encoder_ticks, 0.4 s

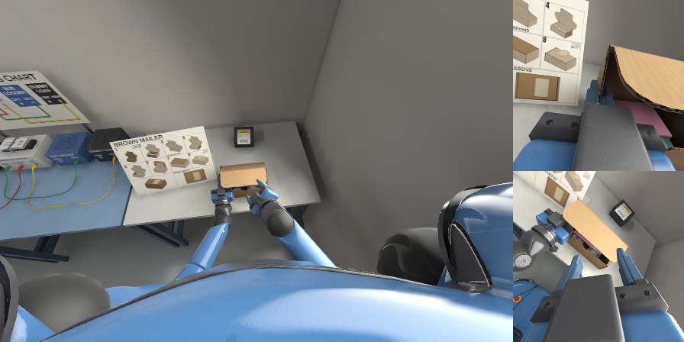R joints -38 -23 134 -20 -62 -18, 409 -40 253, 77 23 -60, 59 -61 53, 65. L joints -23 -4 69 -133 -34 140, 562 107 118, 100 1 -1, 1 -100 1, 6. Torso joints 830. Base. Camera 98 -9 901, 52 -6 -85, -12 -99 0
1611,1786,3577,1822,1346,1843,65,1784,2000,2833,532,1666,3636,6,830,0,0,2048

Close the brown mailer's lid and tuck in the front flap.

1617,1973,3490,1878,1129,1647,65,1784,2000,2833,531,1666,3639,0,830,0,0,2048
